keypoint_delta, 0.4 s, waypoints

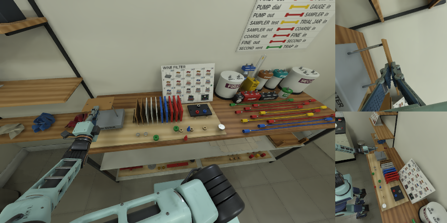R -404 454 444, -14 0 99, -1 -100 -1, 4. Base. Camera 638, 0 73 69, 100 0 0

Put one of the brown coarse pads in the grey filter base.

R501526500499496500499505500 B500500500
